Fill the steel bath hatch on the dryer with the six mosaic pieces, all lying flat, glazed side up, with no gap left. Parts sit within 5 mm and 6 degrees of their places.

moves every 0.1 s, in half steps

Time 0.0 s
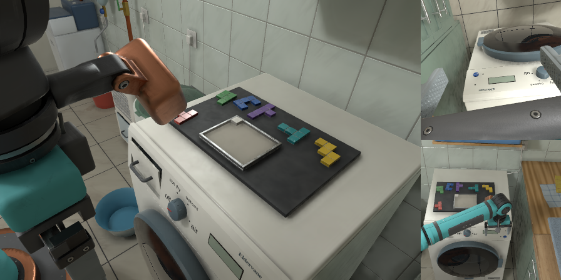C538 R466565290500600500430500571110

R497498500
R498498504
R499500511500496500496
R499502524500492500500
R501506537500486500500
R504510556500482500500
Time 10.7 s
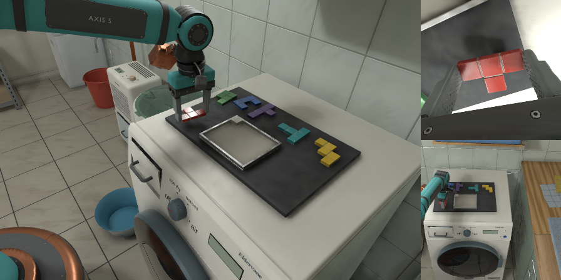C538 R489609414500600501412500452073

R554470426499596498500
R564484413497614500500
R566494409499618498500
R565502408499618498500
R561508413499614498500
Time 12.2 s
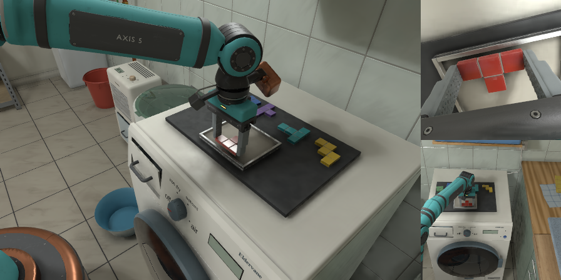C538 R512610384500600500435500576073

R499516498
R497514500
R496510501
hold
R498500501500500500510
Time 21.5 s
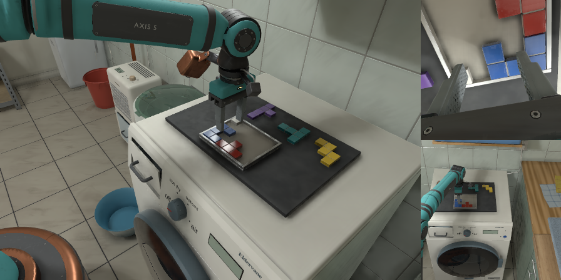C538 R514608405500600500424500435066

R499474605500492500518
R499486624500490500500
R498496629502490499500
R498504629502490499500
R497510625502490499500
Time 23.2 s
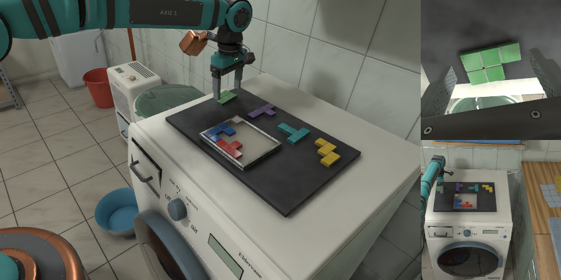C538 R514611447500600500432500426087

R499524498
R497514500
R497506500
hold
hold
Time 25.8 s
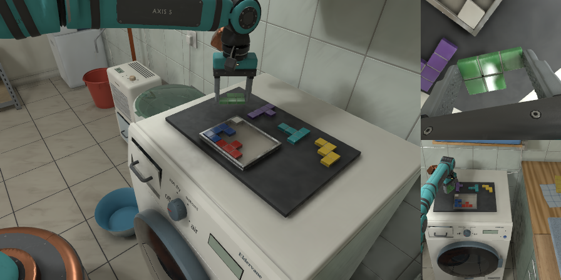C538 R516605425500600500400500507073

R508506404499612498500
R506508411499604498500
R504514431499582498500
R503516452499556498500
R500512474499528498500
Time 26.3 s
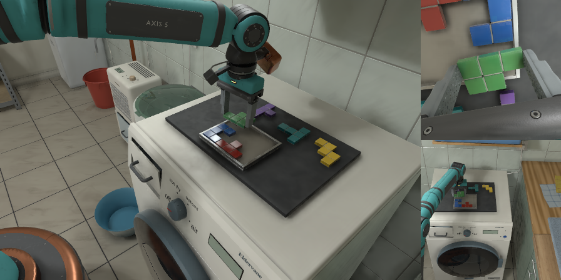C538 R518608407500600500432500573073

hold
hold
R497496502500500500500
hold
R497498500
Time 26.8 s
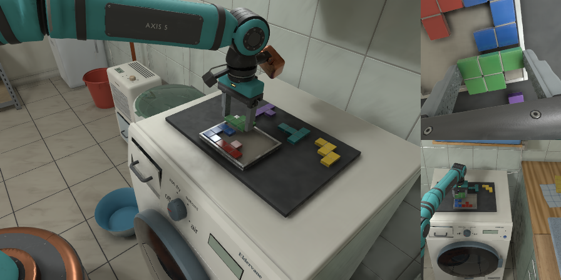C538 R518608405500600500435500576073

R499504498
R500508500500502500500
R498512501
R498512501
R497510500
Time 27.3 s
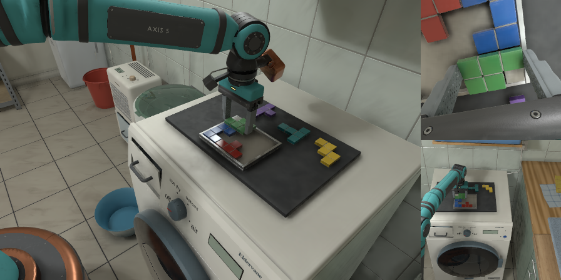C538 R519611405500600500436500577073

R497506500
R497502500
R497500500500500500510
R497498500500500500506
hold
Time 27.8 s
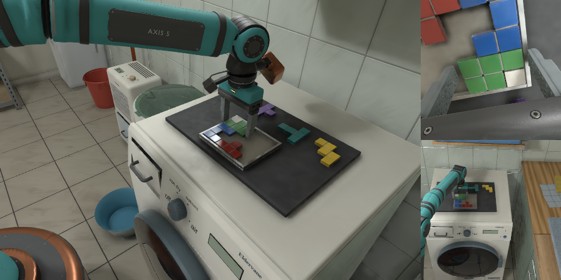C538 R519612405500600500436500577079

hold
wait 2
R497486500
R500472500499502498486
R513462500499518498500
R531462501500540500485
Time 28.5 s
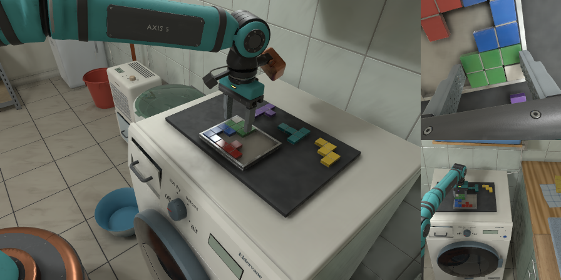C538 R519609405500600500438500579065

R560472501500574500500
R582480501500600500486
R597488500500618500500
R600494500499624498500
R600502500499626498500
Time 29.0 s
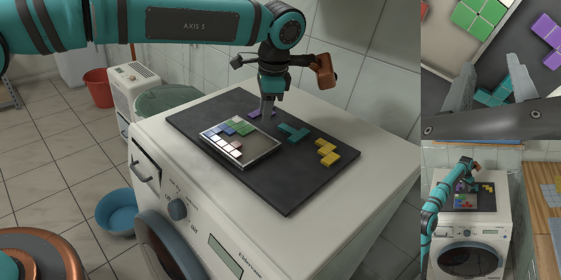C538 R538605405499600500512500599037

R595510501499620498500
R577518500499596498500
R554522500499568498500
R527514502499536498500
hold
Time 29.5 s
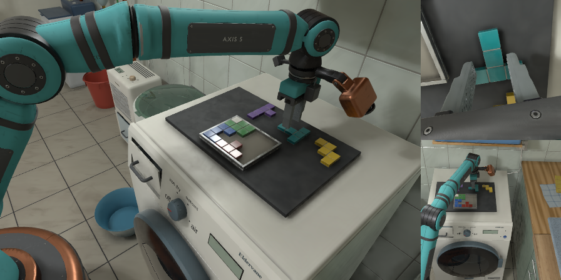C538 R555609406500600500573500568037

hold
R497498500500500500500
hold
hold
R499510498
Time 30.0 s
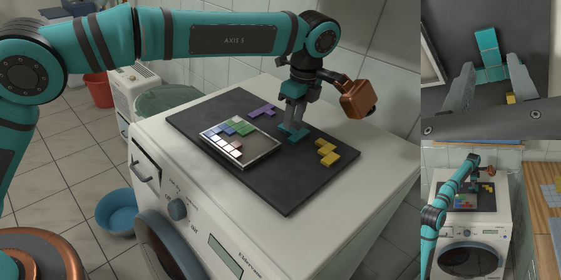C538 R555609406500600500574501567037

R499522498
R499530498
R500526500
R497516500
R497508500
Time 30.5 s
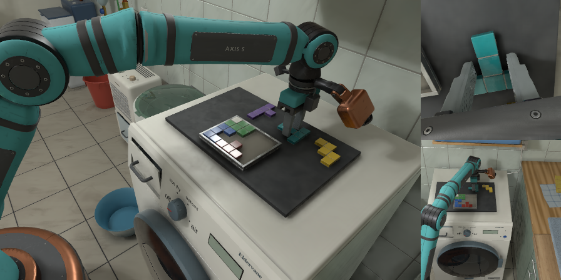C538 R556615405500600500574501567037

R497500500
hold
R497496500502502499475
hold
R497496500
hold
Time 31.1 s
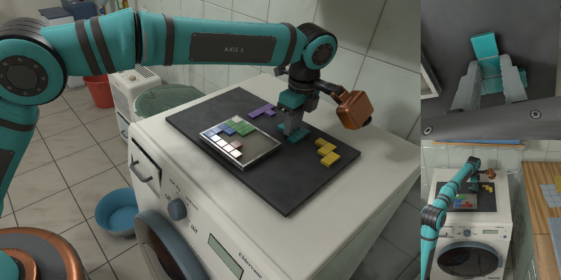C538 R556616405500600500575500566023

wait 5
R498494501
hold
hold
hold
R497482500
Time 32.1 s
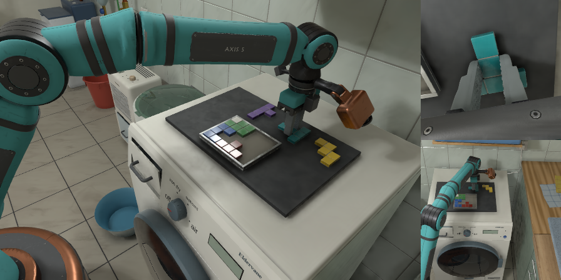C538 R556615406500600500575500566023

R494466499500496500500
R487450493500482500500
R474448487499460498500
R456456476499426498500
R438466467500398500500
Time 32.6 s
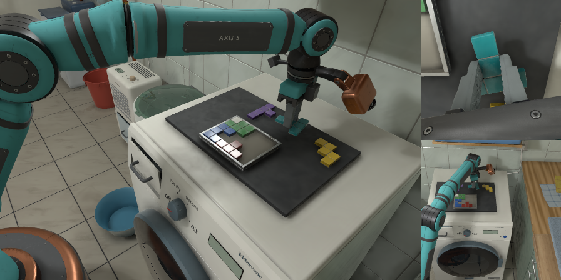C538 R552607403500600500557500582023

R430480461500384500500
R429490459500380500500
R429502459500380500500
R430508461500380500500
R441514468500400500500
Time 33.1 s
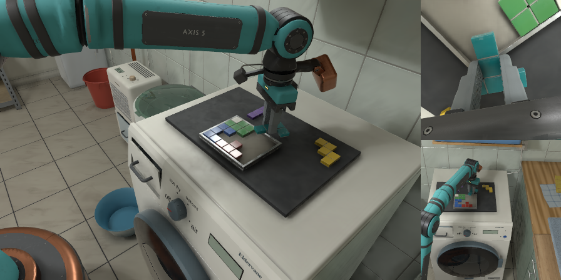C538 R536606394500600500465500594023

R456518476500428500500
R474514487501460502500
hold
hold
hold
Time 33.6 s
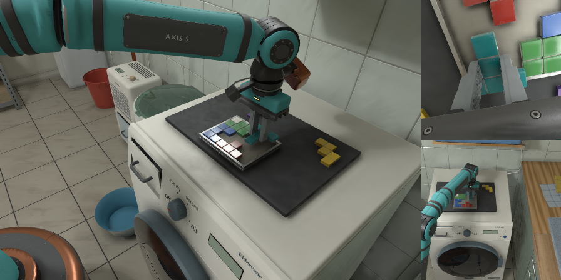C538 R531609391500600500436500576023

R497502500
R497508500
R497514500
R497514500
R497512500
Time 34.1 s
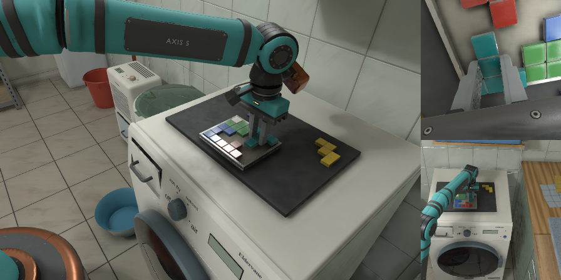C538 R531612391500600500436500577023

R497508500
R497504500
R497502500499502498510
R497500500499502498509
R496498501500500500500
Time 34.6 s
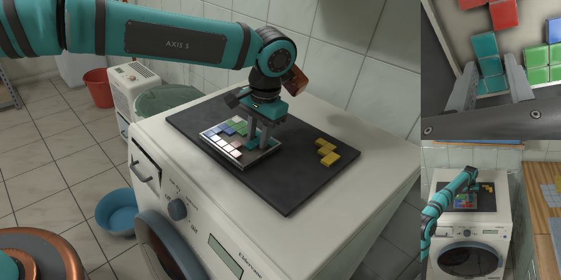C538 R530613391500600500436500577032

hold
hold
hold
R497484500
R502470499500500500509
R516458498
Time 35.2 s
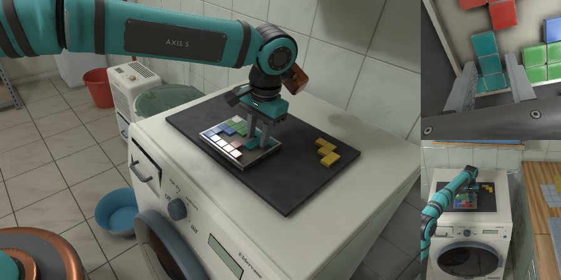C538 R530611391500600500436500577041

R538458493500500500510
R570466485
R599476480500500500509
R615486477
R619494476
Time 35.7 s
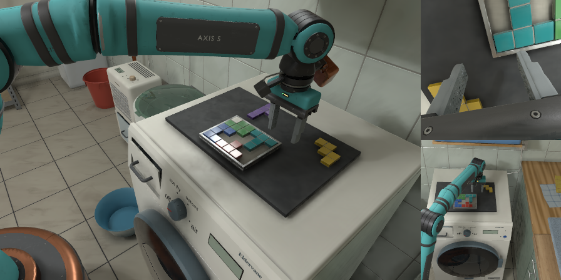C538 R548605388500600500436499577060

R619502476
R615510477
R593520482499498498500
R566522486
R532514492
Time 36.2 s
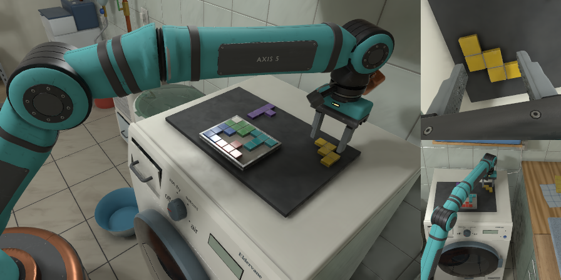C538 R572608383500600500435500576060

R510504497
hold
hold
R500510500
R502524499500502500500
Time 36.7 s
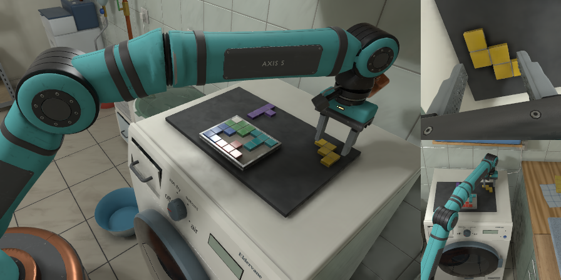C538 R574609383500600500435500576060

R502530499
R499524498
R497512500
R497506500
hold
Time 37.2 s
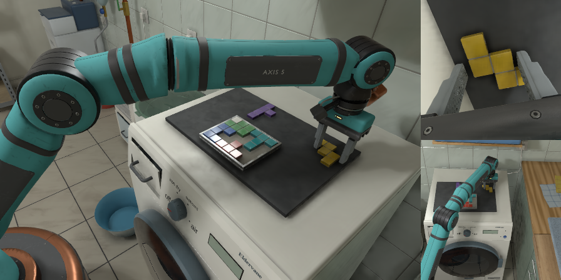C538 R574615382500600500436500577060

hold
hold
R497496500500500500478
hold
hold
hold
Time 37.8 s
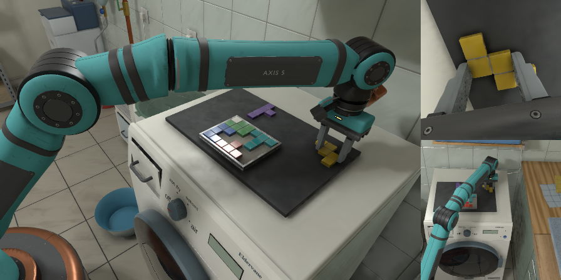C538 R574615382500600500436500577048

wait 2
R497480500
R496464501
R484450502500510500500
R469450507500522500500
R440456512499544498500
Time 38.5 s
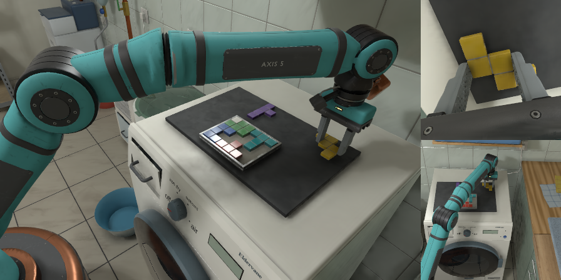C538 R572608383499600500441500581048

R414466517499562498500
R392480522500578500500
R383488524502586499500
R379496525500590500500
R378498526500590500500
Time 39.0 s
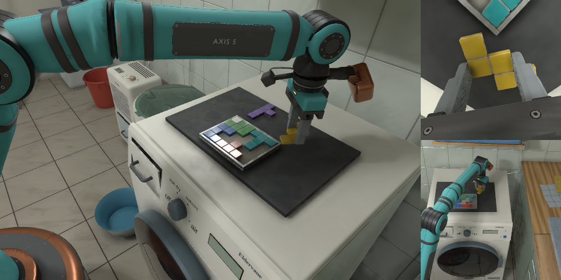C538 R549604388500600500498500600048

R378500526500590500500
R379502525500590500500
R383504524500586500500
R395508519500578500500
R421512517500560500500
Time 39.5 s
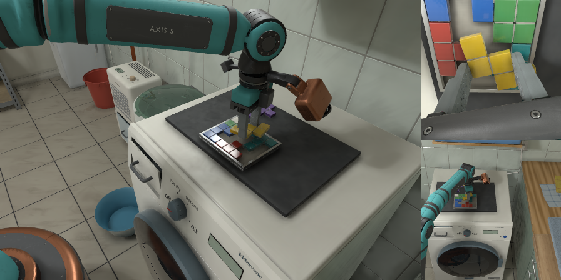C538 R522606393501600500563499578048

R448514511498540501500
R474510506498520501500
R487504503
hold
hold
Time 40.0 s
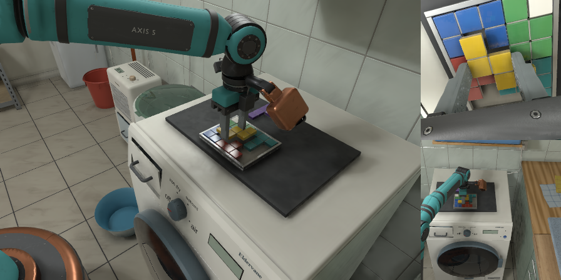C538 R515609395500600499576500565048

hold
R497502500500502500500
R497508500
R499512498
R499510498
R497506500
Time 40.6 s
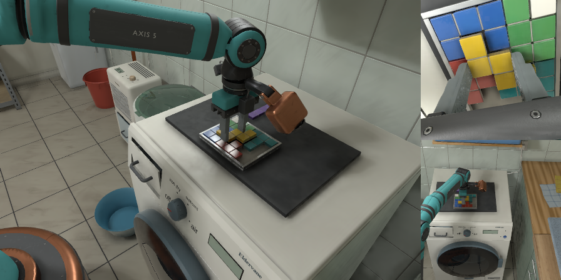C538 R515611394500600499577501564048

R498502501
R498500501
R498500501502500499510
R497498500502500499506
hold
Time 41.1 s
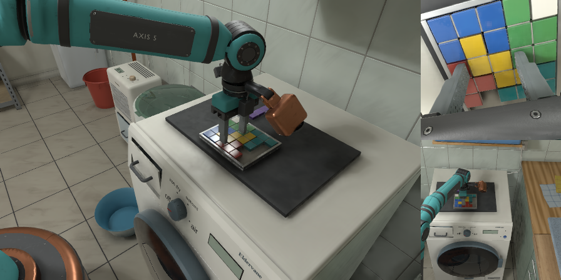C538 R515612394500600500577500564054

hold
hold
hold
R497486500
R500472503500500500494
R508464514
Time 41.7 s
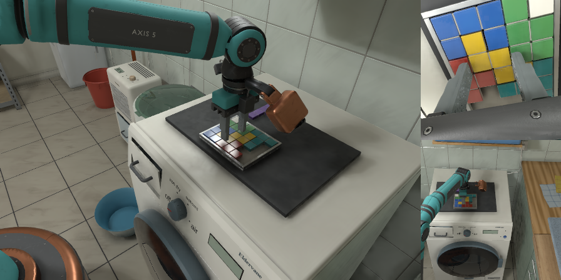C538 R516609395500600500577500564048

R524466530500500500494
R546474555
R568482576500500500495
R579490590
R582496593
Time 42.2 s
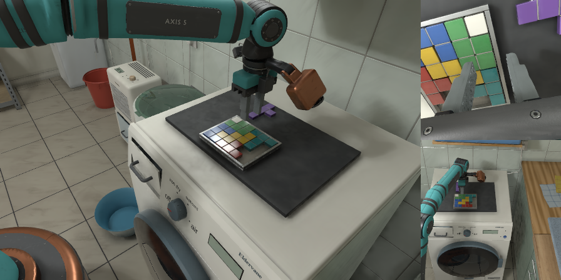C538 R529604410500600500577500564037

R581504592500500500500
R577510590
R563518573
R544522552
R521516527
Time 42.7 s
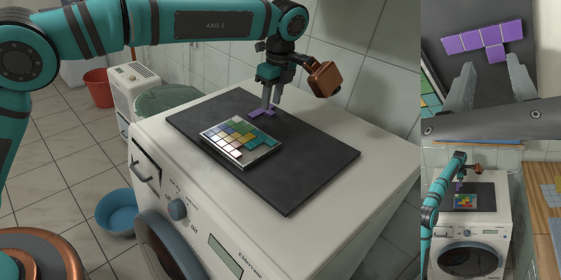C538 R544608427500600499577501564037

hold
hold
hold
hold
R499508498
